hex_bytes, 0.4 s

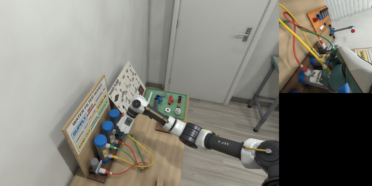R -115 842 585, -50 86 12, -23 0 -97, 3, tips 19 34 106, 19 59 108, 7 46 63, -10 43 56, -22 42 51. Base. Camera 1001, 0 67 74, 100 1 0

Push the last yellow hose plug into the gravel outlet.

7F7805802800800800FFF80080A7F78017F27F1800800800800800800800800800800800800
